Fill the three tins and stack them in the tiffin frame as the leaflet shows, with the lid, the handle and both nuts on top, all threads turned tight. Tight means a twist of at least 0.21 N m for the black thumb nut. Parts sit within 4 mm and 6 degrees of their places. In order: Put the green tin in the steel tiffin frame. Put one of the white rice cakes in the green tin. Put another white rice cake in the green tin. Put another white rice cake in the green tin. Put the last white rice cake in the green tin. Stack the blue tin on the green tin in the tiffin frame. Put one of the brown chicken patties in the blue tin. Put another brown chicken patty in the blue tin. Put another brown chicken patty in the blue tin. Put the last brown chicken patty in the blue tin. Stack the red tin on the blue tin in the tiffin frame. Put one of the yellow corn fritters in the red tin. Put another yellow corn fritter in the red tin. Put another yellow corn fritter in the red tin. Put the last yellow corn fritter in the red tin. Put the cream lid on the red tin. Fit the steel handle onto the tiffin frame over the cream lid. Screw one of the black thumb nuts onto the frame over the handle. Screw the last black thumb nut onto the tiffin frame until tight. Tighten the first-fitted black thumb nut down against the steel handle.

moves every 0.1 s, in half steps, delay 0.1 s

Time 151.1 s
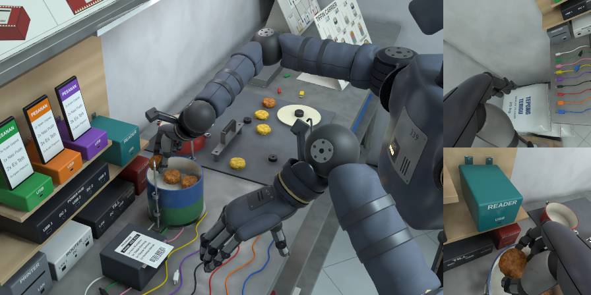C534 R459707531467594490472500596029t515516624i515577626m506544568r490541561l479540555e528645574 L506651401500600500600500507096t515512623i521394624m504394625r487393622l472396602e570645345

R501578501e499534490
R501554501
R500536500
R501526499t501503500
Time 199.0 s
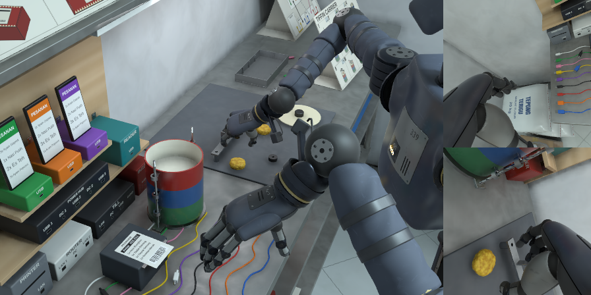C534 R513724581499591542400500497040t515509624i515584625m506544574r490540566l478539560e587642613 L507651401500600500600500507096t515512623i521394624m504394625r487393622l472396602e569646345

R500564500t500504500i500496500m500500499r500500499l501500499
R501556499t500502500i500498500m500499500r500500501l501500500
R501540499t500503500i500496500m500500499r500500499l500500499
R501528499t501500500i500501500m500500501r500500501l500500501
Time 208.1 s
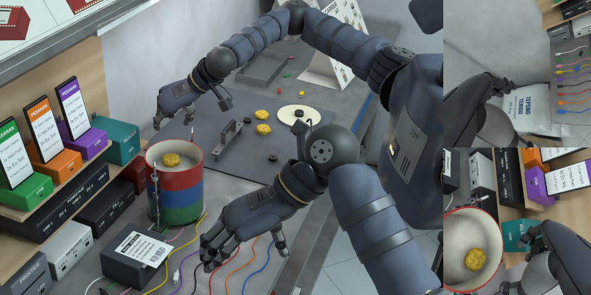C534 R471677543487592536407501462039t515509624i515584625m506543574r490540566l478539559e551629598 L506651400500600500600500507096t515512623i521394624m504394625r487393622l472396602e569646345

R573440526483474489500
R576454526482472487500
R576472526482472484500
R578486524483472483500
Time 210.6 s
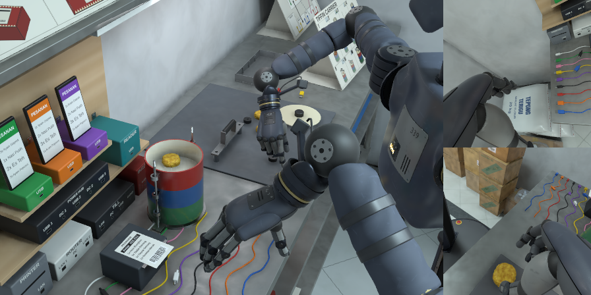C534 R545721565533594492477500403039t515509624i515584625m506543574r490540566l478539559e598641614 L506651401500600500600500507096t515512623i521394624m504394625r487393622l472396602e569646345

R500510500
R500522500
R503542500
R503558500501500499500t500503500i500497500
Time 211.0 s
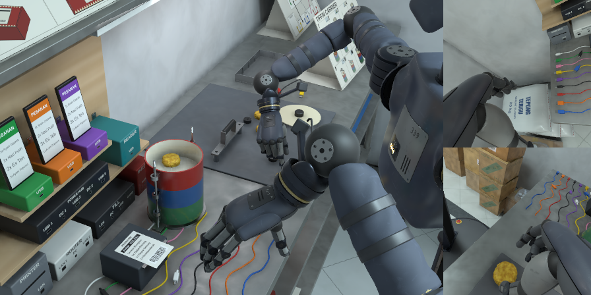C534 R545726564533594492477500403039t515509624i515584625m506543574r490540566l478539559e595641614 L506651401500600500600500507096t515512623i521394624m504394625r487393622l472396602e569646345

R503562500t500504500i500496500m500500499r500500499
R500556500t500502500i500498500m500500501r499500500
R500540500t500503500i500496500m500500499r500500499
R501526499t500499500i500501500m500500501r500499500
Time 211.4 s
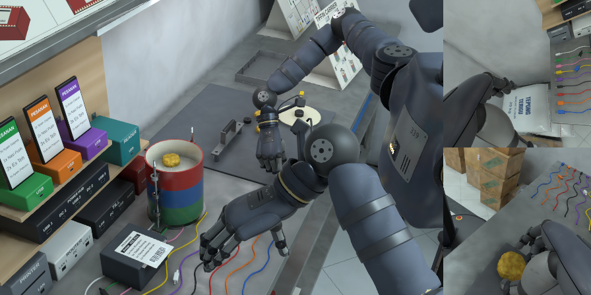C534 R546738564534594493478500403034t515512624i515581625m506543574r490540566l478539559e587642613 L506651401500600500600500507096t515512623i521394624m504394625r487393622l472396602e569646345

R500512500t500499500i500501500
hold
R501500501
Rt500504500i500496500r500501500
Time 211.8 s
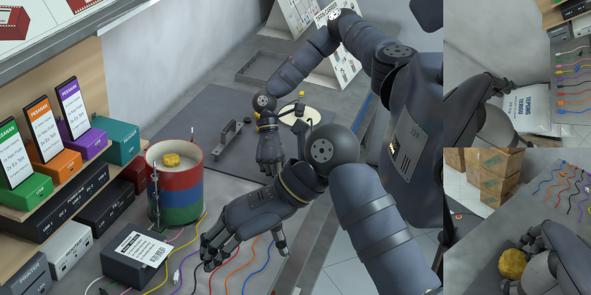C534 R546739565534594493477500403036t515512624i515581625m506543575r490540566l478539559e586642613 L506651401500600500600500507096t515512623i521394624m504394625r487393622l472396602e569646345

Rt500505500i500495500
Rt500505500i500495500
Rt500504500i500495500
Rt500501500i500498500
Rt500503500i501497500m500500498r500500498l501500499
Rt500504499i501496499m500500497r500500497l501500498
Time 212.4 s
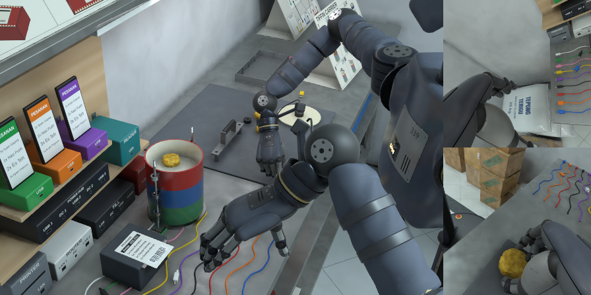C534 R546739565534594493477500403029t515516625i515577626m506543575r490540566l478539559e586642613 L506651401500600500600500507096t515512623i521394624m504394625r487393622l472396602e569646345

Rm500500497l500500498
Rm500500497r500500498l500500498
Rt500504500
Rr500501499
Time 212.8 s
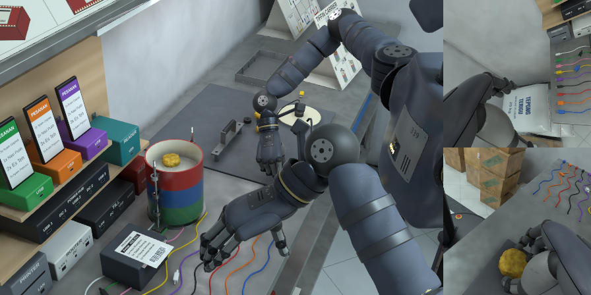C534 R546739565534594493477500403028t515516624i516576625m506544570r490540562l479539556e586642613 L506651401500600500600500507096t515512623i521394624m504394625r487393622l472396602e569646345

hold
R500492500
R500484500
R499476499
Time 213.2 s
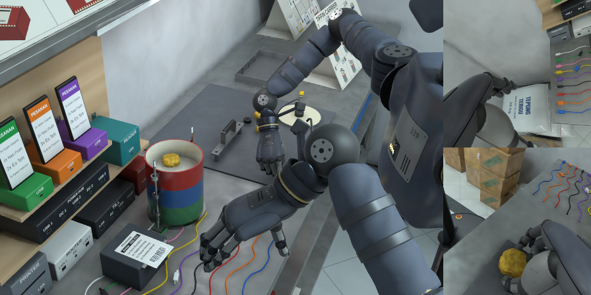C534 R546738565534594493477501403027t515517624i516576625m506543570r490541562l479539556e587642613 L506651401500600500600500507096t515512623i521394624m504394625r487393622l472396602e569646345

R499470499
R500466500
R501466499
R501472501
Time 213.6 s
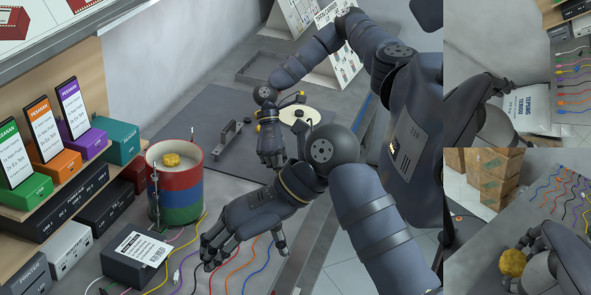C534 R546731565534594493477501403027t515517624i516576625m506543570r490541562l479539556e592641613 L506651401500600500600500507096t515512623i521394624m504394625r487393622l472396602e569646345

R500480500
R500490500
R500496500
hold
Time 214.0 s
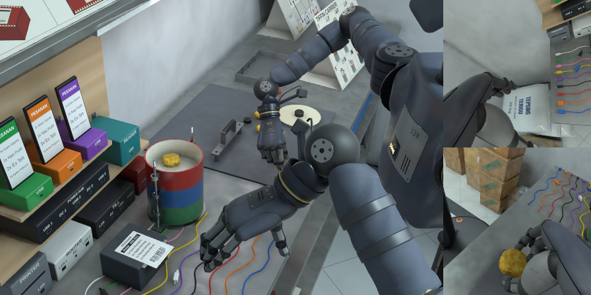C534 R546728565534594493477501403027t515517624i516575625m506543570r490541562l479539556e594641614 L506651401500600500600500507096t515512623i521394624m504394625r487393622l472396602e569646345

hold
R499488499
R496472499t501503500i499497500m500500499
R487448493500498500500
R473430487499494499500
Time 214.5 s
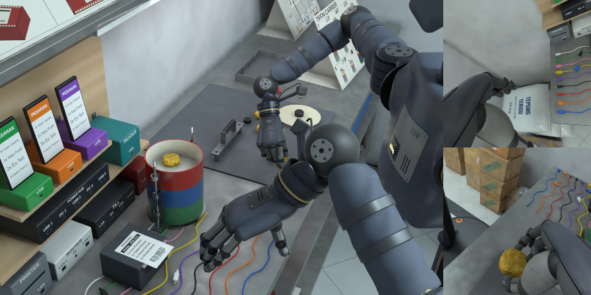C534 R545724564534594493478501403027t515518624i515575625m506544569r490541562l479539556e596640614 L506651401500600500600500507096t515512623i521394624m504394625r487393622l472396602e569646345

R456422482499490499500
R443422474500488500500i501496500
R434426470500488500500
R431428470500488500500
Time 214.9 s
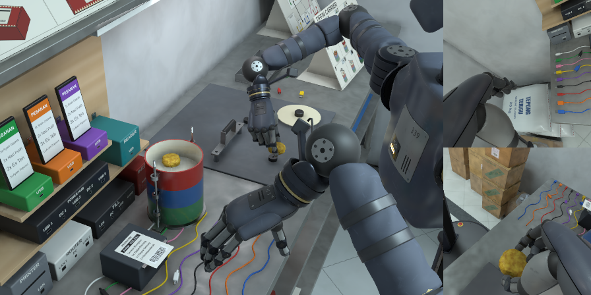C534 R535707560534594495485500401026t516518625i515575625m506543569r490541562l479539556e587639613 L506651401500600500600500507096t515512623i521394624m504394625r487393622l472396602e569646345

R428430467500486500500
R425434467500484500500
R422442464499484499500
R418446463500484500500
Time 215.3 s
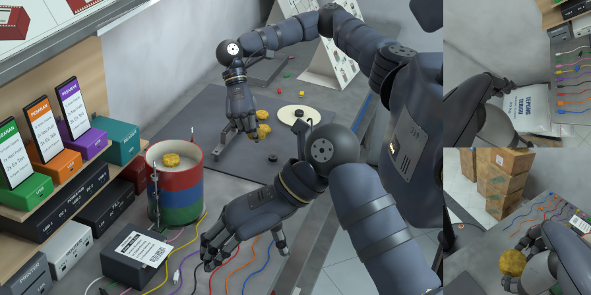C534 R518692553534594499496500400026t516517625i515574625m506543569r490541562l479539556e568637608 L506651401500600500600500507096t515512623i521394624m504394625r487393622l472396602e569646345

R415452463500484500500
R414460462500484500500t500504499e403480442
R410470460500482500500e401480429
R408476459500482500500e405486419
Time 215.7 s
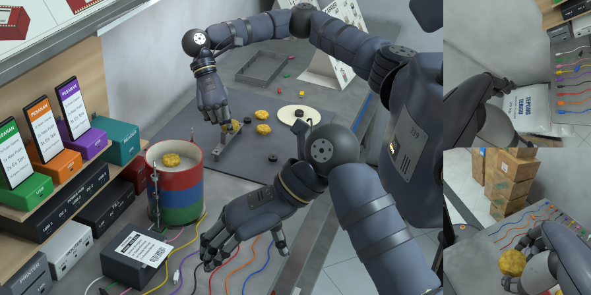C534 R500682545535594502508499400026t516518624i515574625m506543569r490541562l479539556e546633595 L506651401500600500600500507096t515512623i521394624m504394625r487393622l472396602e569646345

R414486462501484501500e417492416
R424492466500486503500e425496416
R445498476500488500500
R468500484500492500500
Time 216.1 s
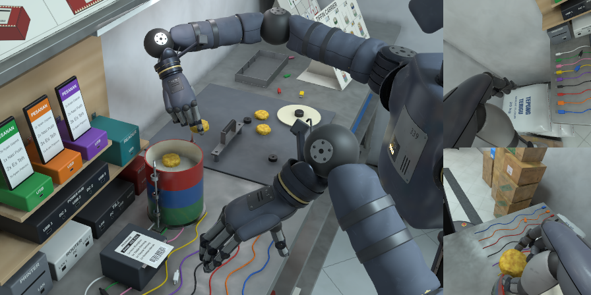C534 R481679537534594506520499402026t516518624i515574625m506543569r490541562l479539556e530632577 L506651400500600500600500507096t515512623i521394624m504394625r487393622l472396602e569646345

R486502494
hold
R503500503501500501500
R501500501
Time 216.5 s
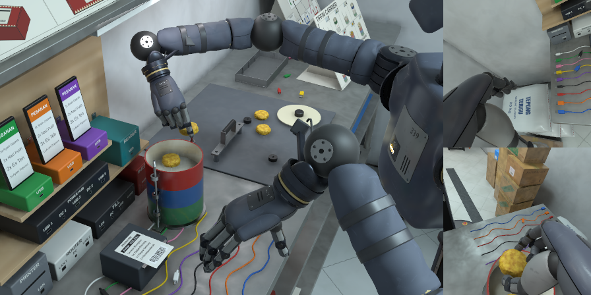C534 R479679536534594507522499403026t516518624i515574625m506543569r490541562l479539556e529632575 L506651401500600500600500507096t515512623i521394624m504394625r487393622l472396602e569646345

R500502500
R500512500
R500526500
R501552501
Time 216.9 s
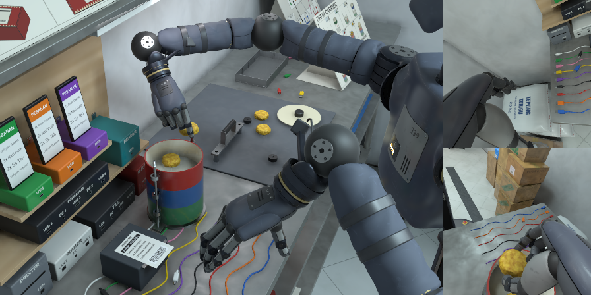C534 R479681536534594507522500403026t516518624i515574625m506543569r490541562l479539556e528634575 L506651400500600500600500507096t515512623i521394624m504394625r487393622l472396602e569646345

R501574501501500501500
R501586501e496530496
R500586500
R499570499
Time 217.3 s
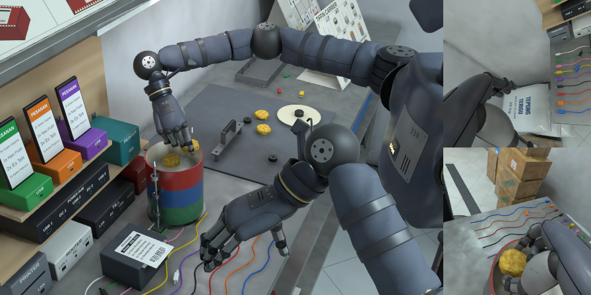C534 R479697536533594508523500403026t516518624i515574625m506543569r490541562l479539556e528641574 L506651401500600500600500507096t515512623i521394624m504394625r487393622l472396602e569646345

R500550500
R500532500
R500524500t500502500i500497500
R500512500t500501500i500499500
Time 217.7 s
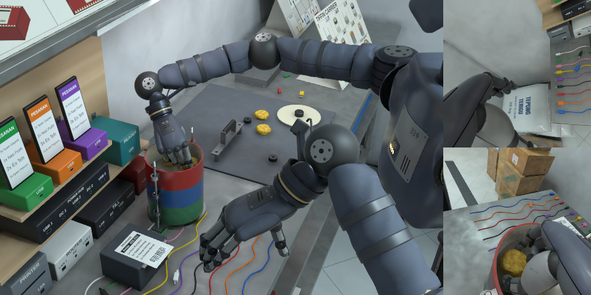C534 R479708536533594508522500403026t516518624i515574625m506543569r490541562l479539556e527646572 L506651401500600500600500507096t515512623i521394624m504394625r487393622l472396602e569646345

Rt500499500i500501500
Rt500498500i500503500
Rt500497500i500504500
Rt500496500i500504500
Rt500494500i500507500m500500502r500500502l500500502
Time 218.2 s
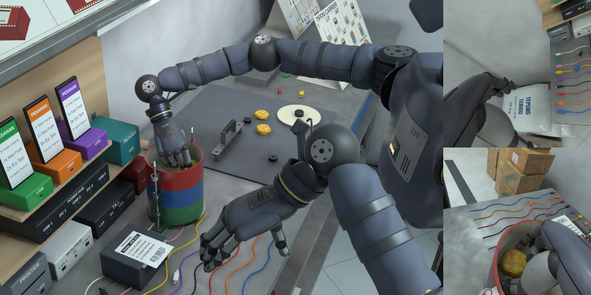C534 R479709536533594508522500403031t515515624i515579626m506543569r490541562l479539556e527646572 L506651401500600500600500507096t515512623i521394624m504394625r487393622l472396602e569646345

Rt500495500m500500504
Rm500500504r500499503
Rm500500503r500500502l500500502
Rr500500502
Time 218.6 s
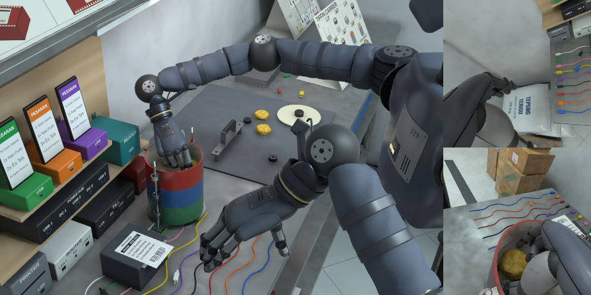C534 R479709536533594508522500403039t516510624i515584626m506543574r490541566l478539559e527646572 L506651401500600500600500507096t515512623i521394624m504394625r487393622l472396602e569646345

hold
hold
R500490500
R500480500
R500470500
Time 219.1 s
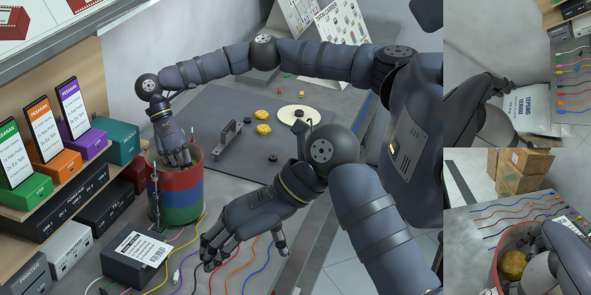C534 R479707536533594508523500403039t516510624i515584626m506543574r490541566l478539560e527645573 L506651401500600500600500507096t515512623i521394624m504394625r487393622l472396602e569646345

R500460500
R500438500e503466508
R503418500t499499500i500501500e507458513
R507404504e514452517
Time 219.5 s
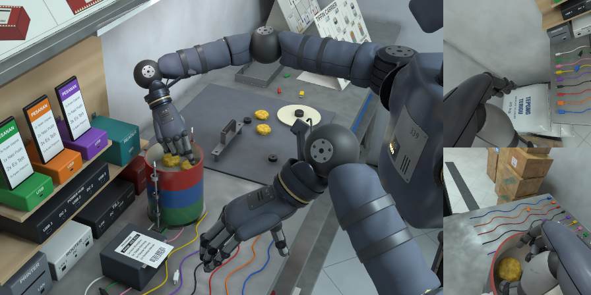C534 R479694536533594508522500403039t515509624i515584626m506543574r490541566l478539560e528639575 L506651401500600500600500507096t515512623i521394624m504394625r487393622l472396602e569646346

R518404510500502500500t500499500
R544426527
R571454545499504501500
R583476558
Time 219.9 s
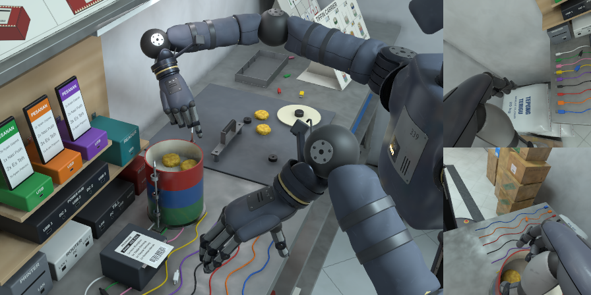C534 R487678541532594507521501402040t515509624i515585626m506543574r490541566l478539560e537631586 L506652400500600500600500507096t515512623i521394624m504394625r487393622l472396602e569646346

R586488564499504501500e583494578
R583496567499506501500
R579504568499506501500
R573512574500506500500
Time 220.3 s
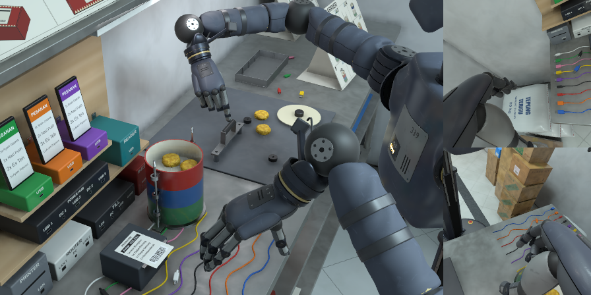C534 R506676556530595506517500401040t515509624i515585626m506543574r490541566l478539560e557632602 L506651401500600500600500507096t515512623i521394624m504394625r487393622l472396602e569646345

R568518579500504500500
R562524582499504501500
R558530584499506501500
R552536584500506500500
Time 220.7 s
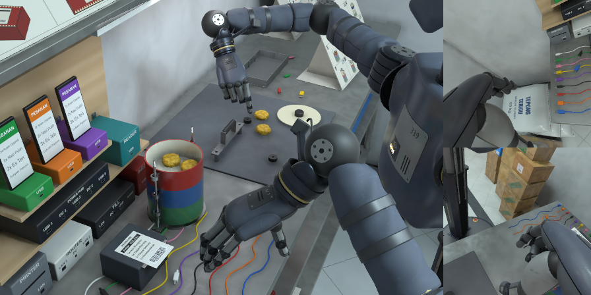C534 R520681574529596504513500401040t515509624i515585626m506543574r490541566l478539560e575636610 L506651401500600500600500507096t515512623i521394624m504394625r487393622l472396602e569646345

R546540584501504501500
R538546584501504501500
R534550585501504501500
R529554586499504501500
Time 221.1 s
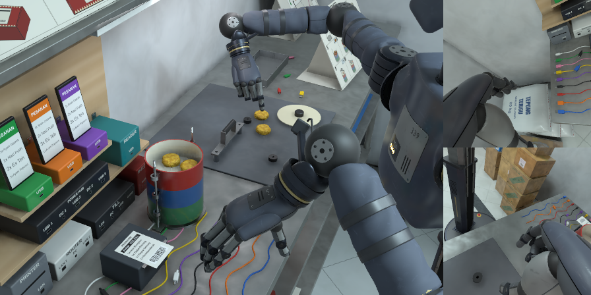C534 R529691592528596503509500400040t515509624i515585626m506543574r490541566l478539560e586639613 L506651400500600500600500507096t515512623i521394624m504394625r487393622l472396602e569646345

R525556585500504503500
R521558583501504501500
R518560583501504501500
R514562582
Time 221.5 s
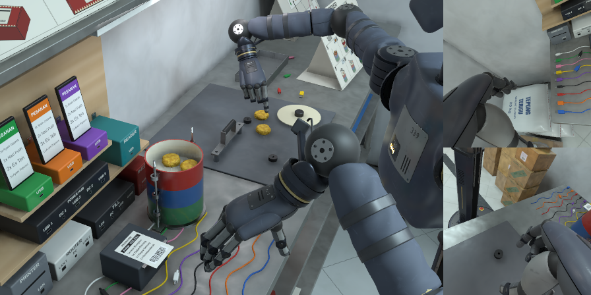C534 R534704611527596501506499400040t515509624i515585626m506543574r490541566l478539560e587640613 L506651401500600500600500507096t515512623i521394624m504394625r487393622l472396602e569646345

R511562579501502501500
R507556569501504501500
R504548558e453510490
R503538545501502501500e456510487
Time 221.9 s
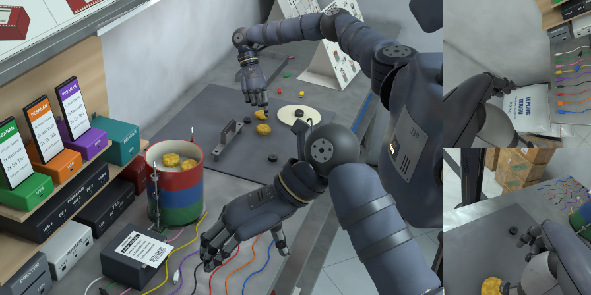C534 R536717626527596500504499400040t515509624i515585626m506543574r490541566l478539560e578642611 L506651401500600500600500507096t515512623i521394624m504394625r487393622l472396602e569646345

R500526534
R501516518
hold
hold
